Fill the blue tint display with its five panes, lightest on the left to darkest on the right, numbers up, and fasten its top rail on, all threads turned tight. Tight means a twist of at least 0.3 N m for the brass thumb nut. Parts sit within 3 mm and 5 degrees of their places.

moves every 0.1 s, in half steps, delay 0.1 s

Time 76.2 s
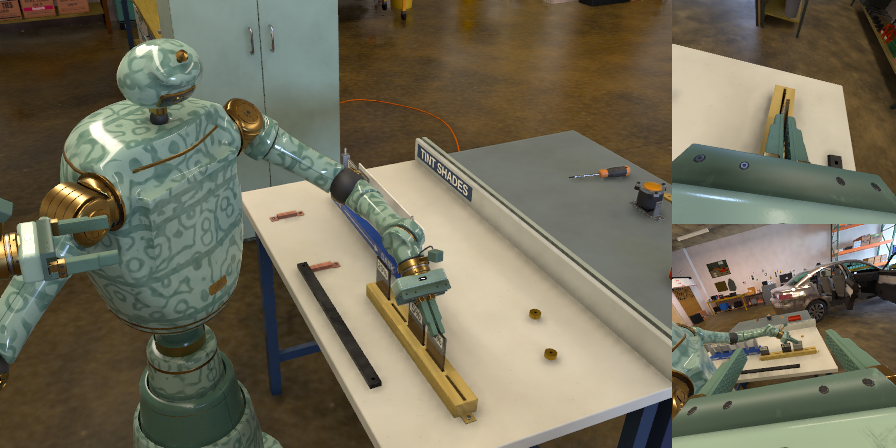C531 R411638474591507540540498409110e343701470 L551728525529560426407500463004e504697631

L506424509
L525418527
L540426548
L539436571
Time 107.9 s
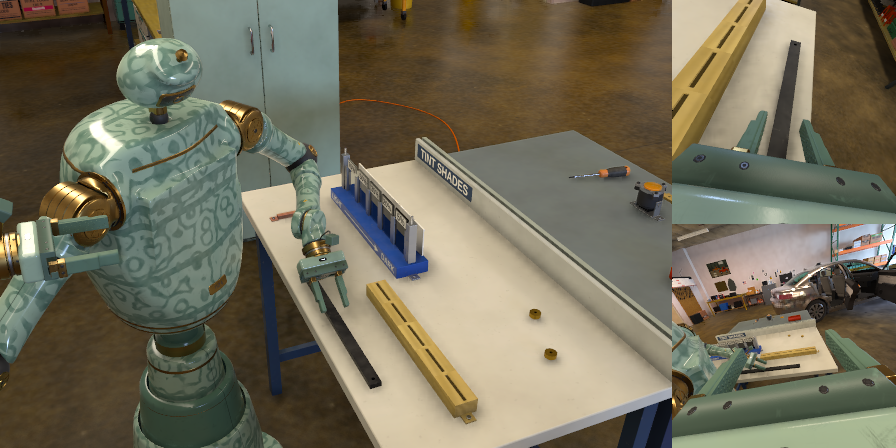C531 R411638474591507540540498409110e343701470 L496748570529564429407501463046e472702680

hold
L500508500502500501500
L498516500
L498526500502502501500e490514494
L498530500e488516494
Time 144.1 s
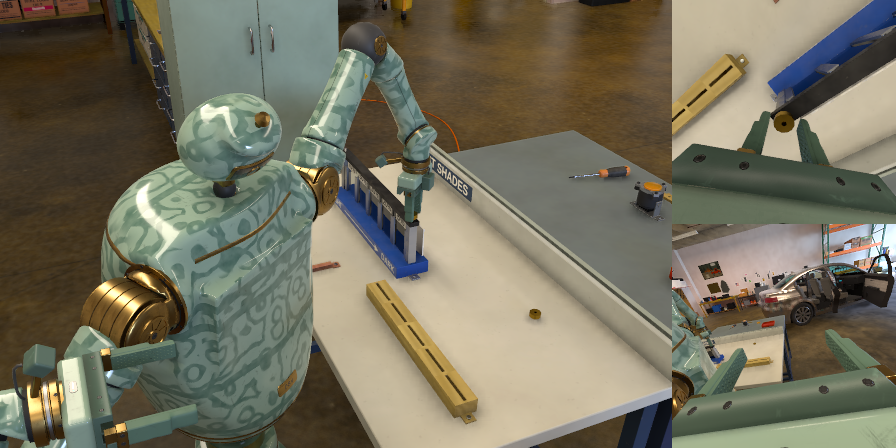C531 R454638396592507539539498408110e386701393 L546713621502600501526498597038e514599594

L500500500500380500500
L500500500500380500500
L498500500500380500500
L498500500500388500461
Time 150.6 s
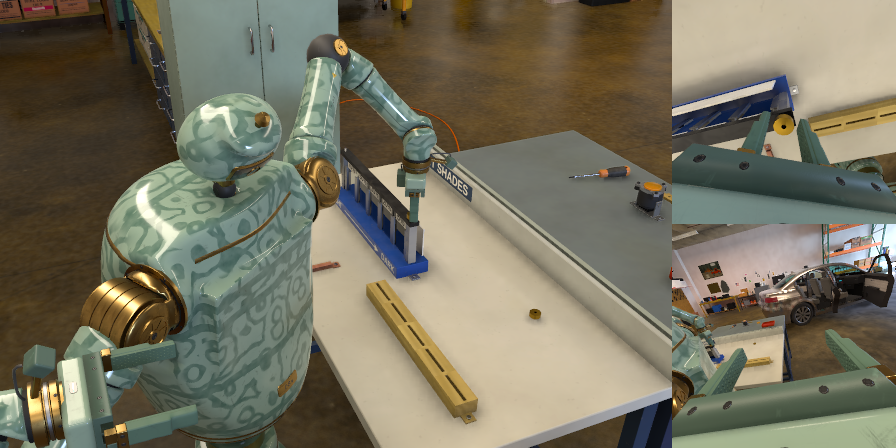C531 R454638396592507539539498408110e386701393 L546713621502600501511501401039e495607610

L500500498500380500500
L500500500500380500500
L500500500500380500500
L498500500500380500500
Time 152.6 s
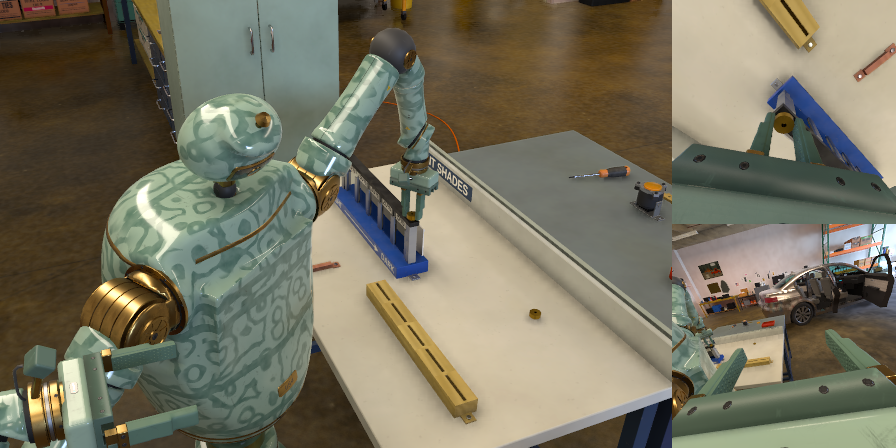C531 R454638396592507539539498408110e386701393 L545713621502600501419501558026e526599584

hold
L500500500500548500500
L500500500500596500500
L500500500498616500500
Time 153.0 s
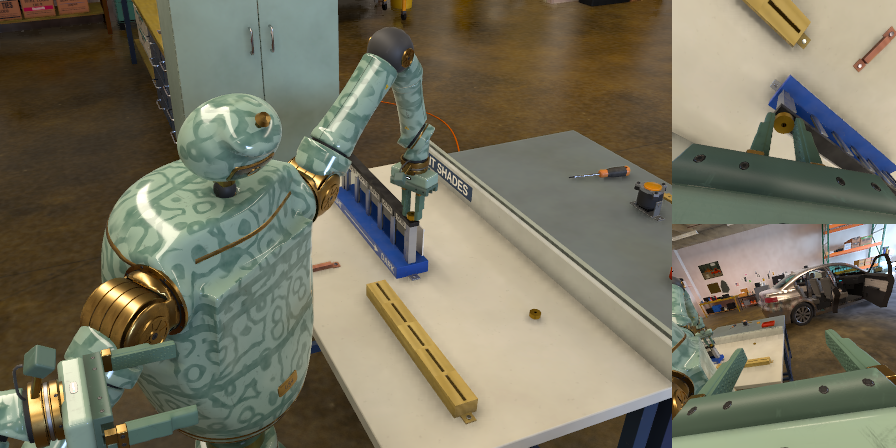C531 R454638396592507539539498408110e386701393 L545713621502600501443500582026e523599587

L500500500498616500500
L500500500500616500500
L502500500500616498500
L502500500498616499500
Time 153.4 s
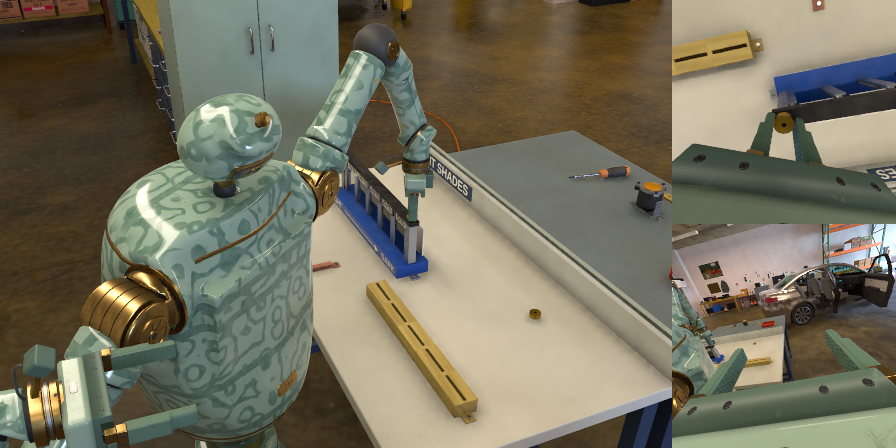C531 R454638396592507539539498408110e386701393 L545713621501600501526498597026e516599593

L502500500498616500500
L502500500500618500500e461508534
L502500500498616500500
L502500500498616500500
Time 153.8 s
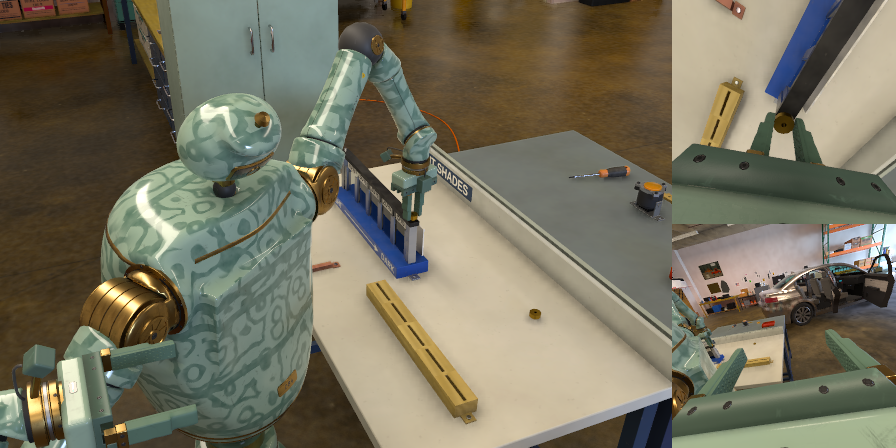C531 R454638396592507539539498408110e386701393 L545713621501600502590498544026e509600599

L504500499498614500500
L504500499500594500500
L504498501500576500500
L504498501500568500500
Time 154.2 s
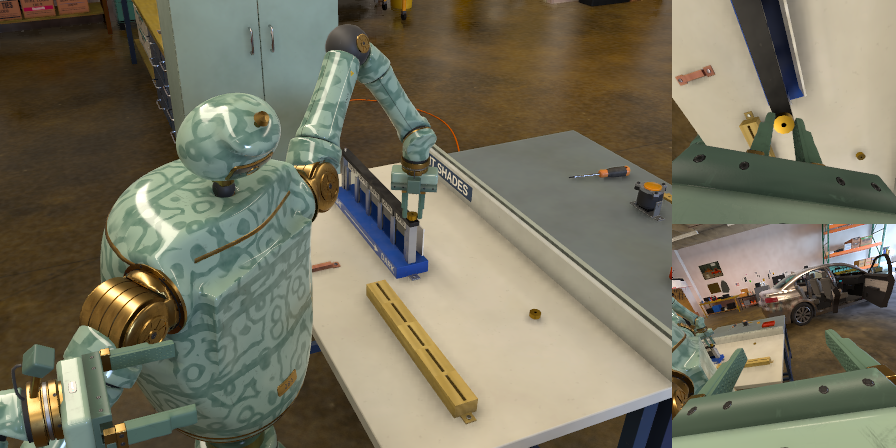C531 R453638396592507539539498408110e386701393 L545713621501600502597499474026e503602604

L504498501500564500500
L504498501500564500500
L504498501500564500500
L504498501500564500500
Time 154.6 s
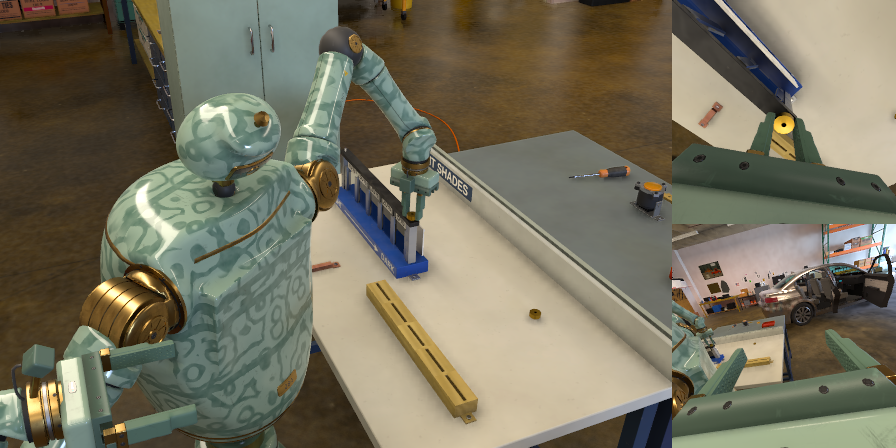C531 R453638396592507539539498408110e386701393 L545714621501600502573500432026e500604606

L504498501500564500500e479514515
L504498501500566498500
L504498501500566498500
L504498501500564500500
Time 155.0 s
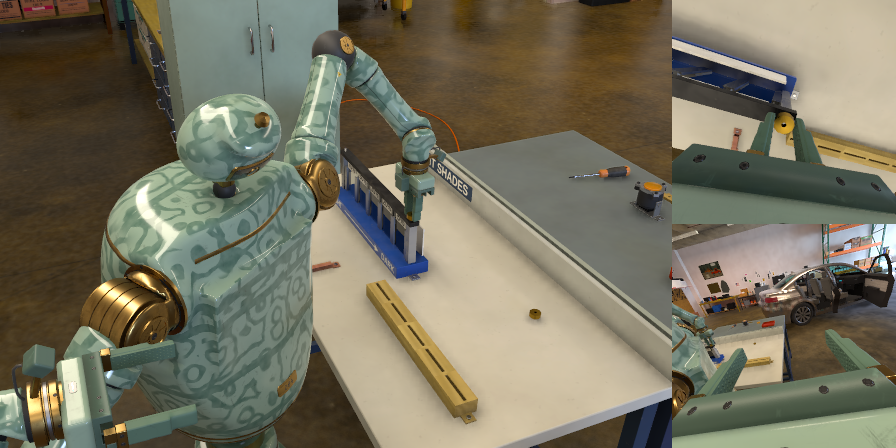C531 R454638396592507539539498408110e386701393 L545714621501600502533501406026e496607609

L506498501500564500500
L506498501500564498500
L506498501500564498500
L506498501500564498500
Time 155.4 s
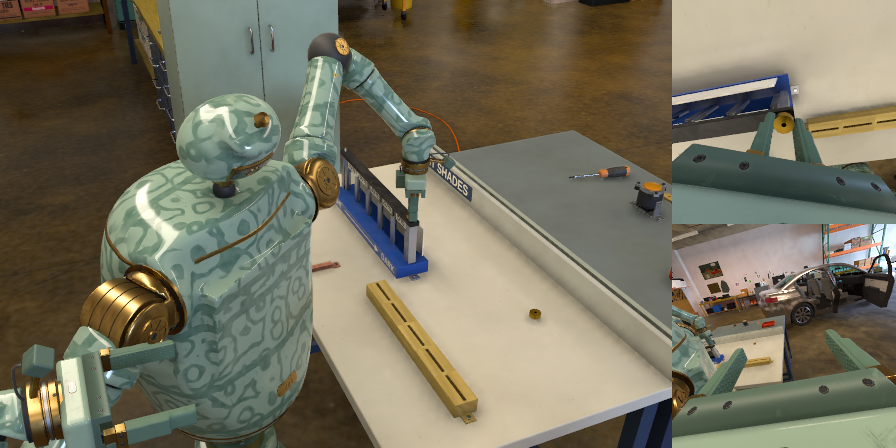C531 R453638396592507539539498408110e386701393 L545714621501600502491502400026e494608611

L506498501500564500500
L506498501500564500500
L506498501500566498500
L507498503498564499500
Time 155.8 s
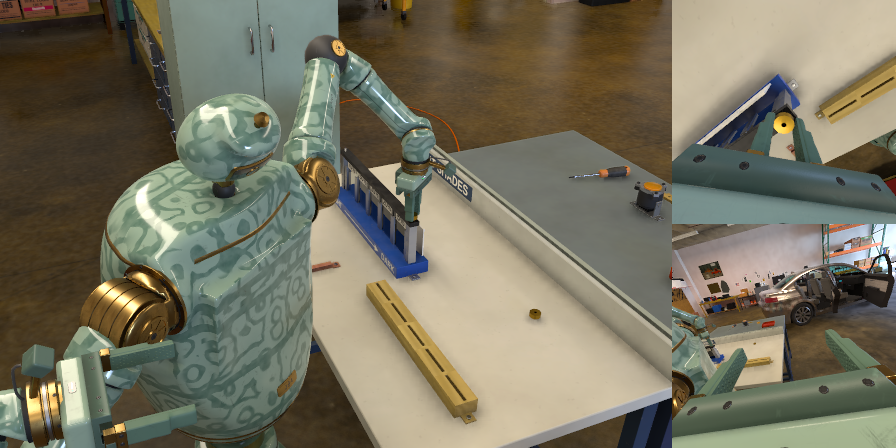C531 R453638396592507539539498408110e386701393 L545714621502600502441502419026e492610612

L507498503498564500500
L507498503500564500500
L507496503500564498500e488510509
L507496503500564498500
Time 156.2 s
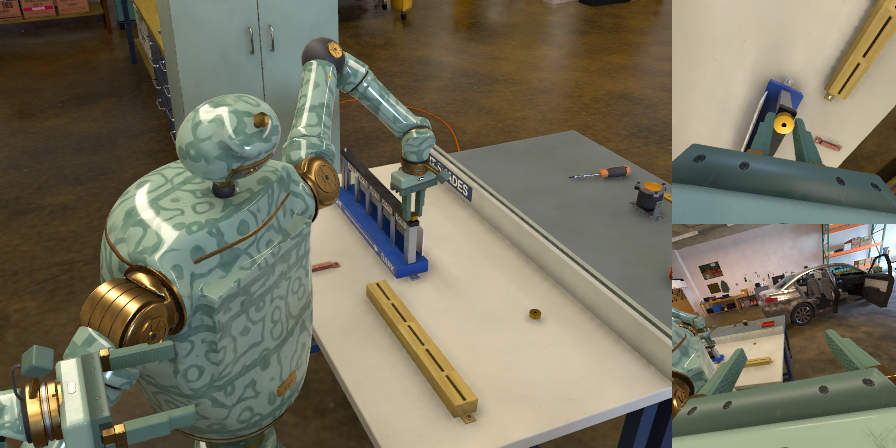C531 R453638396592507539539498408110e386701393 L545714621502600501410502456026e490612614

L507496503500564500500
L507496503500564500500
L509496502500564500500
L509496502500566500500
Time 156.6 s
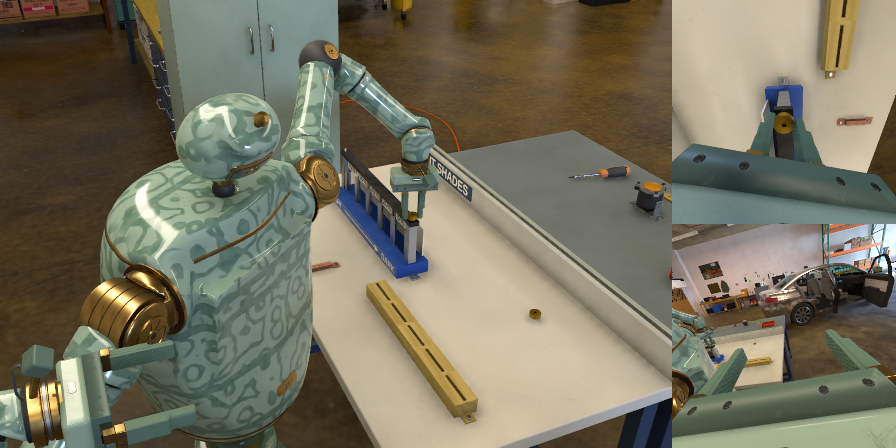C531 R453638396592507539539498408110e386701393 L545714621501600501400501502026e489613615

L509496502500566500500
L509496502502564500500
L509496502501560498500
L509496502500538498500e493506504
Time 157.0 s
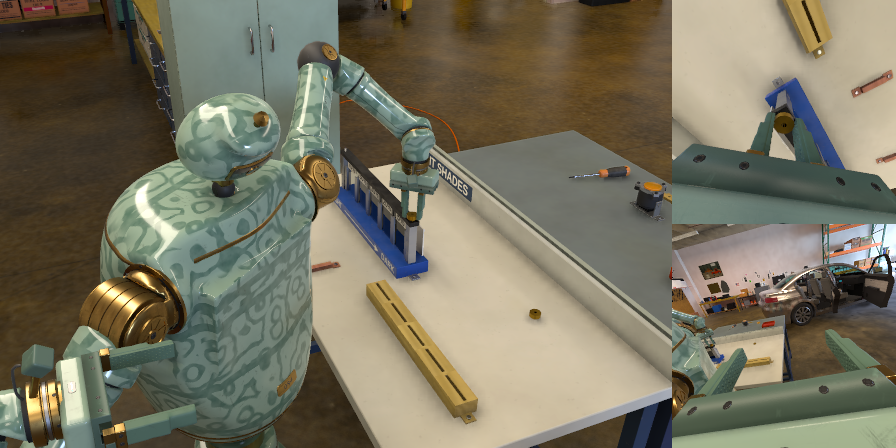C531 R453638396592507539539498408110e386701393 L544714621501600501412501548026e488614616

Le495506503
hold
hold
L502500500500500500500
hold
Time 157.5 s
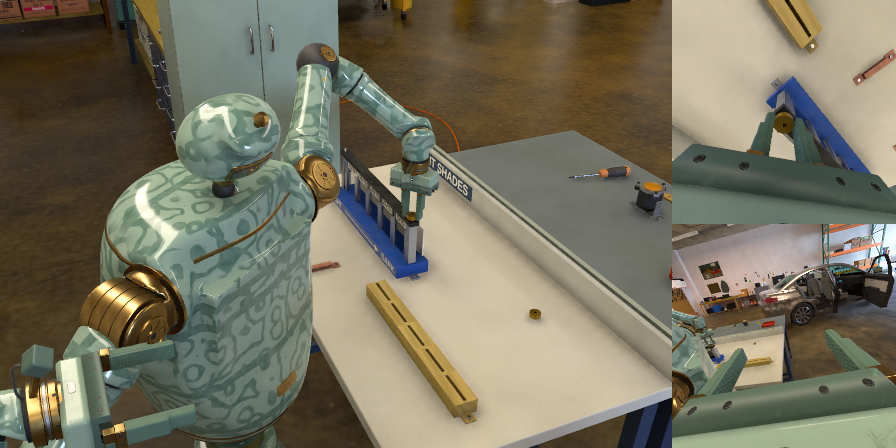C531 R453638396592507539539498408110e386701393 L544714621501600500416501553026e488615616

hold
hold
L500500500500500500500
hold
hold
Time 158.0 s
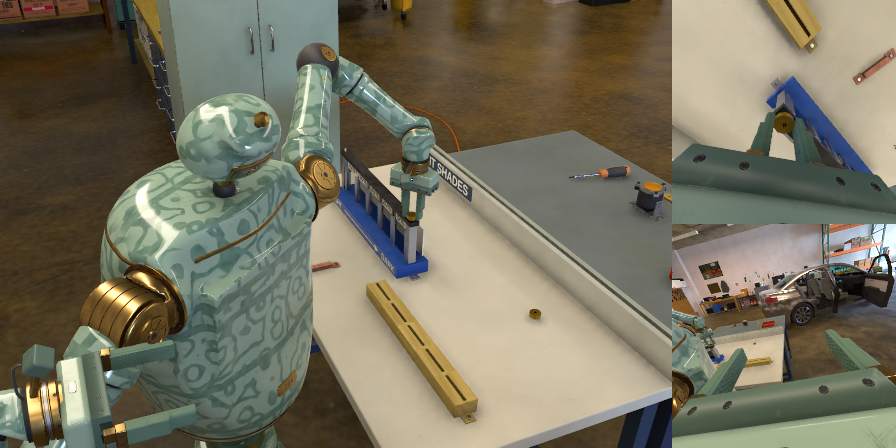C531 R454638396592507539539498408110e386701393 L544714621501600500416501555026e488615616

hold
L500500500500498500512
hold
hold
hold
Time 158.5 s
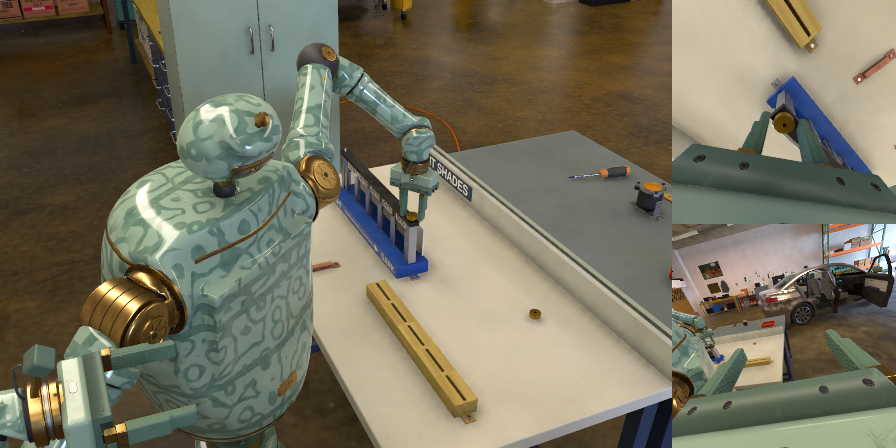C531 R454638396592507539539498408110e386701393 L544714621501600500416501554038e488615616

L502498500500488498500
L509496502501444498500
L513494503501400498500
L511496502500382498500
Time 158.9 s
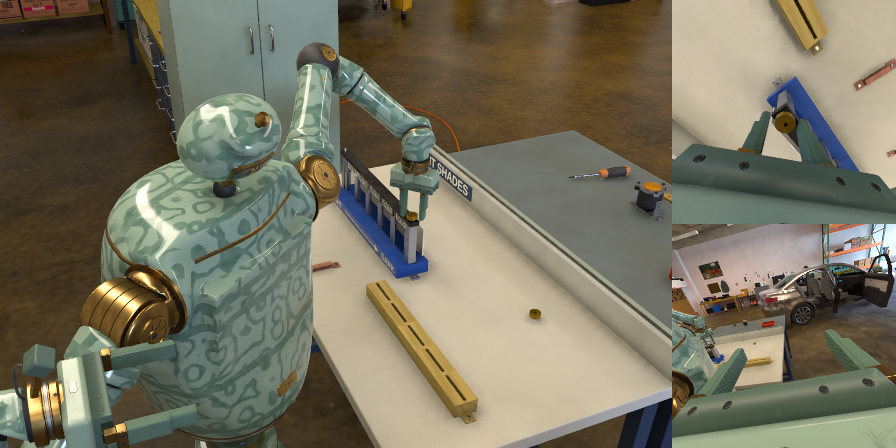C531 R454638396592507539539498408110e386701393 L546713621502600501404501529038e489614615

L504498501500380498500
L502498500500380498500e509492494
L502498500500378498500
L502500500500378498500
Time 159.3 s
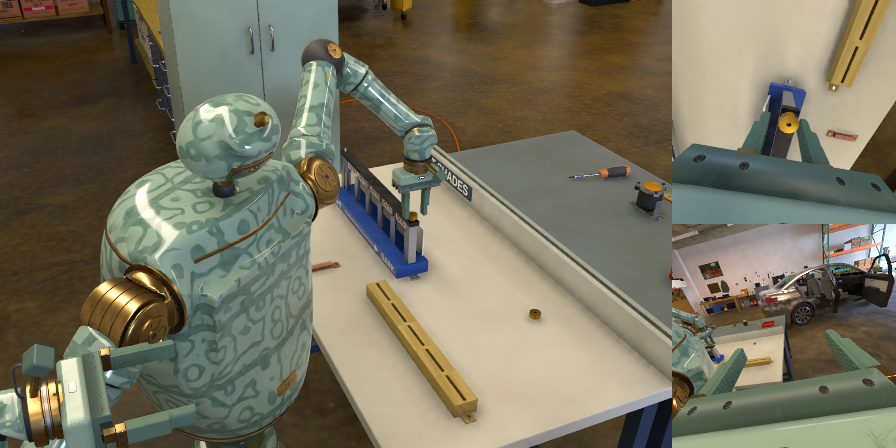C531 R454638396592507539539498408110e386701393 L546713621502600501417502444038e491612614

L502500500500378498500
L500500500500380500500
L498500500500380500500
L498500500500378498500
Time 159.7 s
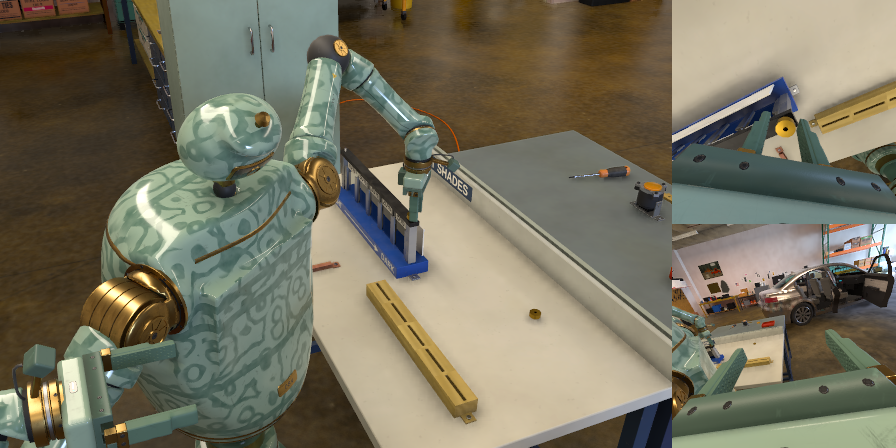C531 R454638396592507539539498408110e386701393 L547713621502600501481501402038e494609612

L498498500500378498500
L500498498500380500500e521484483
L500500498500392500462
L498500500500434500500
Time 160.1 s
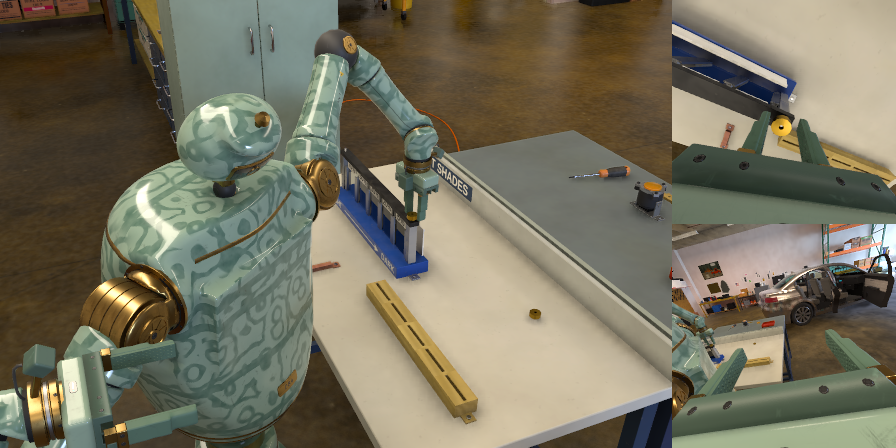C531 R454638396592507539539498408110e386701393 L547713621502600501565500424038e499605608

L501500498
L505500495500498500500
hold
hold
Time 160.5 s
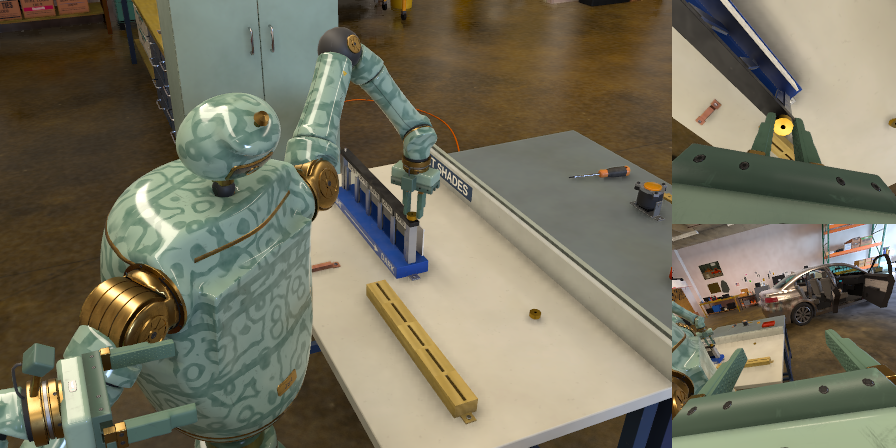C531 R453638397592507539539498408110e386701393 L546713622501600502584500446025e500604606

L507500494500528500500
L507500494500554500500
L507500494498566499500
L505500497498568499500
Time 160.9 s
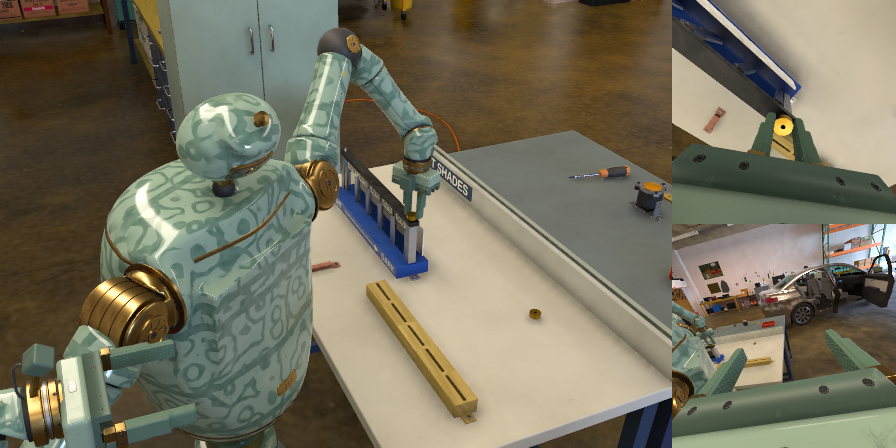C531 R453638397592507539539498408110e386701393 L546713622501600502573501431025e499605607

L505500497500568498500
L505500497500568498500
L505500497500568500500
L506500499500568500500
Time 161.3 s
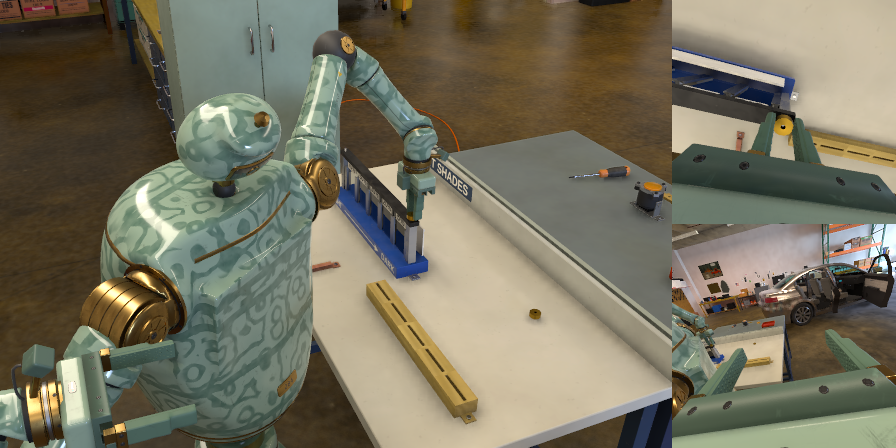C531 R453638396592507539539498408110e386701393 L546713621502600502527501404025e496607610

L504500501500568500500
L504500501500568500500e483516514
L505500503500568500500
L505498503500568498500
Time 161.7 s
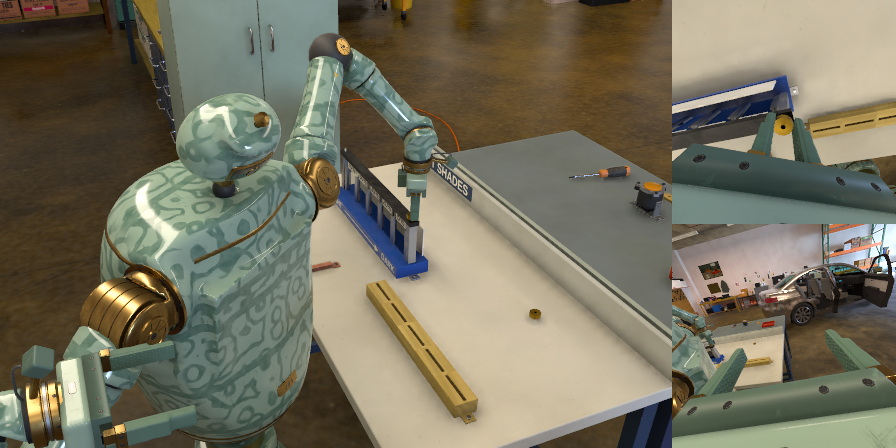C531 R454638396592507539539498408110e386701393 L546713621501600502480502402025e494610612

L505498505500570498500
L506498507500568498500
L506498507500568500500
L508498508502568500500
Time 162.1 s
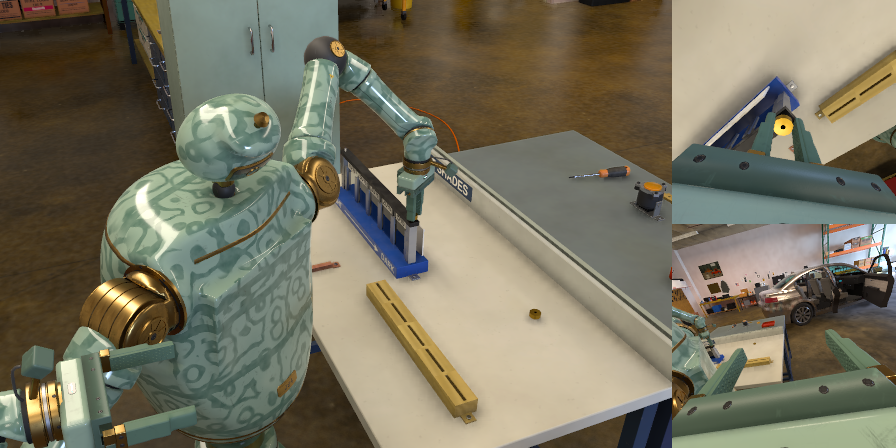C531 R453638396592507539539498408110e386701393 L546713620502600501437501422025e492611613

L508498508501570498500
L509498510501570498500
L509498512501568498500
L511498512501568498500
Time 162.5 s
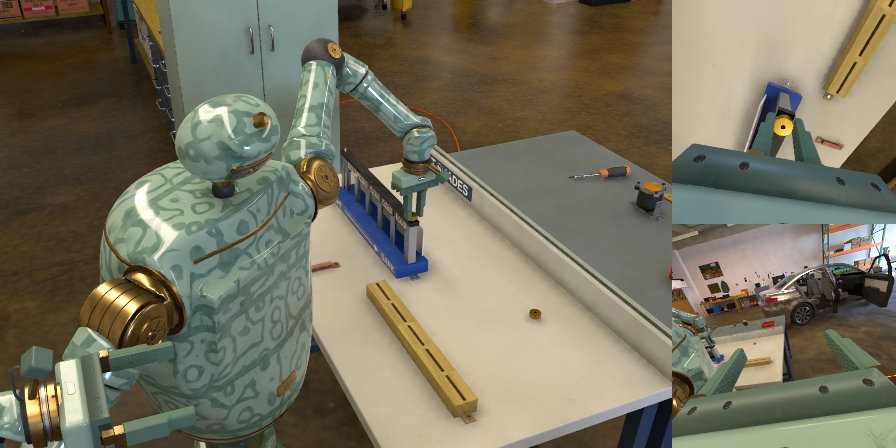C531 R453638396592507539539498408110e386701393 L545713620501600500408501460025e490612614

L511498512501568498500
L513498513503568497500
L515498513503570497500e494510508
L515498513503570497500e494512508
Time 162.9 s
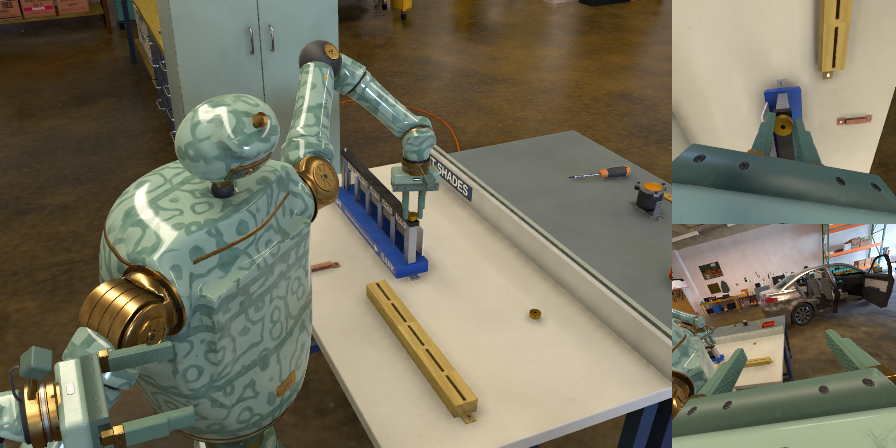C531 R453638396592507539539498408110e386701393 L544713620501600499400501507025e489614616

L517498512503568497500
L518498514503564495500
L519498512503542495500
hold
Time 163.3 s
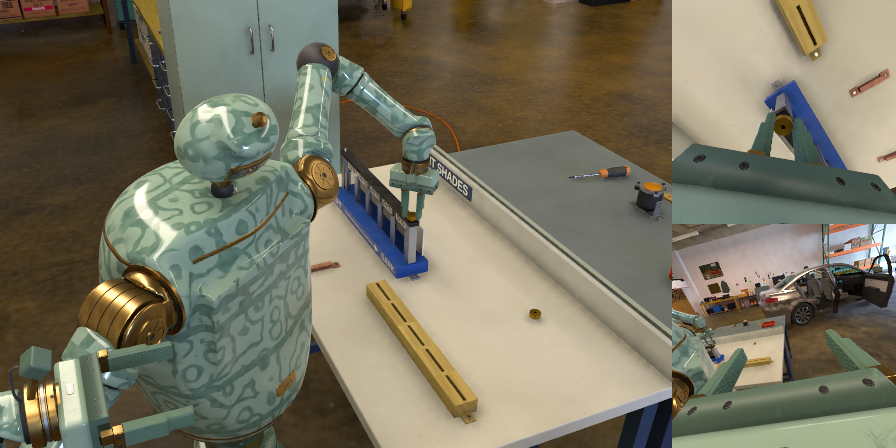C531 R453638396592507539539498408110e386701393 L544713620500600499411500546025e488615616

hold
hold
L505502503500500500500
hold
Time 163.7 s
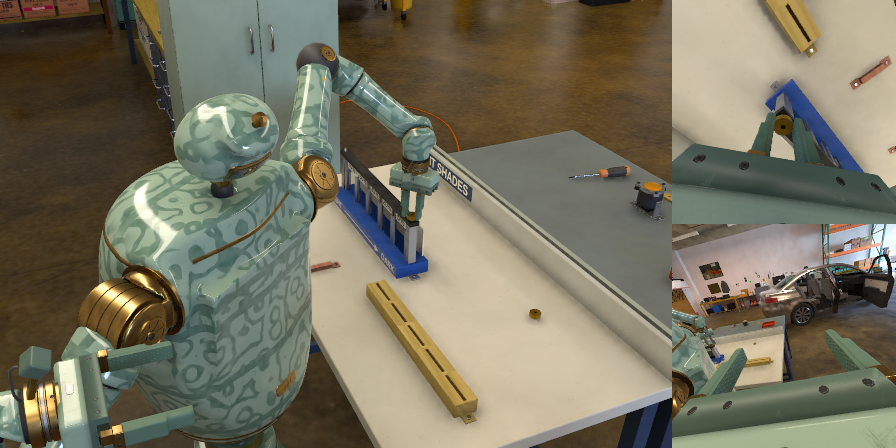C531 R453638396592507539539498408110e386701393 L544713620499600499414500551025e488615616

hold
hold
L500500500500500500500
hold
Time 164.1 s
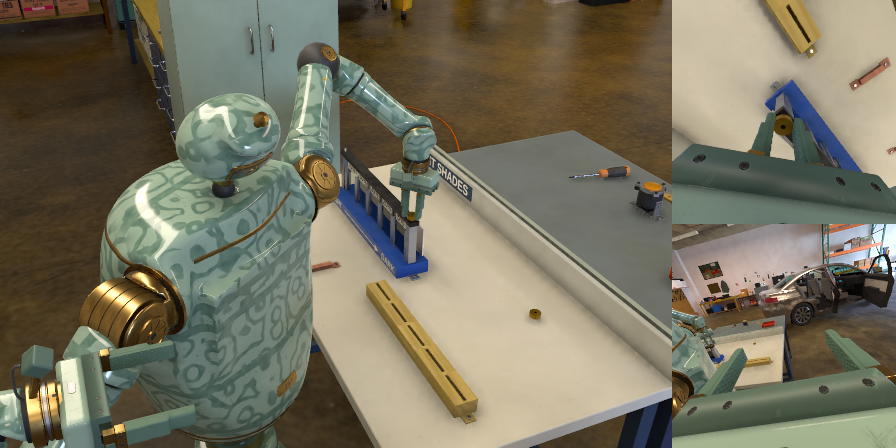C531 R453638396592507539539498408110e386701393 L544713620499600499414500550025e488615616

hold
hold
L500500500500502500514
hold
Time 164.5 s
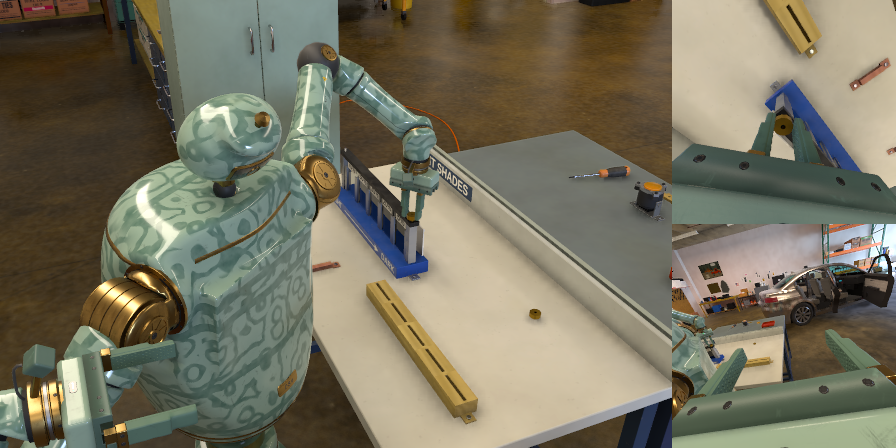C531 R454638396592507539539498408110e386701393 L544713620499600499414500550025e488615616

L500500500500500500500
hold
hold
L512500507505476495500
L526498516504430493500
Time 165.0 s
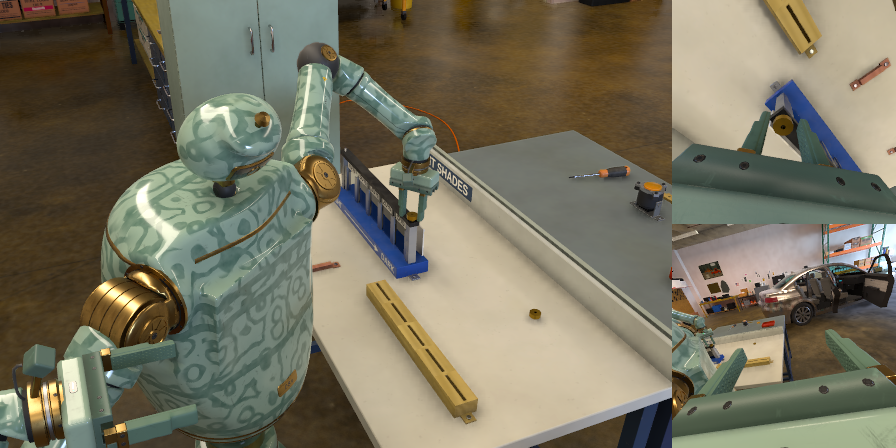C531 R454638396592507539539498408110e386701393 L544713620499600499414500550039e488615616

L526498515503394495500
L512500507500384498500
L510500500501382498500
L514500497501382496500
